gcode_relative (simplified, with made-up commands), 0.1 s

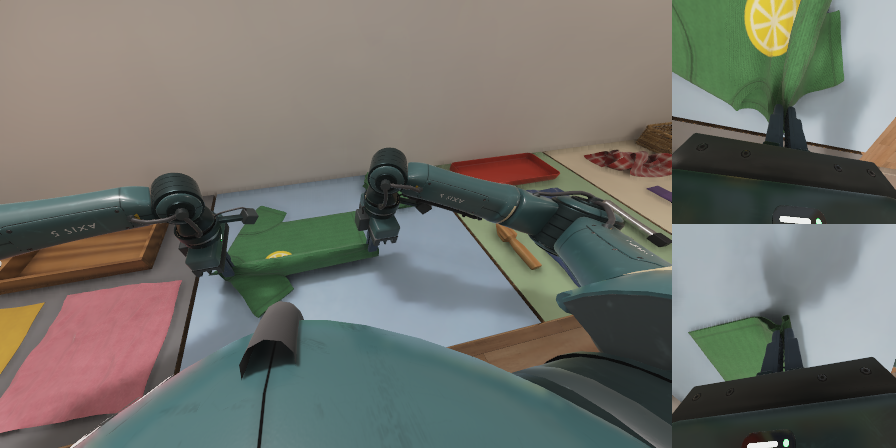R 402 -167 77, 0 1 -100, -100 0 0, 4. L 406 162 74, 1 0 -100, -100 -1 -1, 4. Base. Head -12 48. Camera 106 -17 508, 65 -14 -74, -21 -98 0

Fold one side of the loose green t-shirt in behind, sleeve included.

T1 G91 G1 X5.6 Y0.3 Z7.5 A-0.1 B-0.5 C0.3 S0.5
T2 G91 G1 X5.7 Y0.1 Z7.7 A0.2 B-0.3 C0.0 S2.9
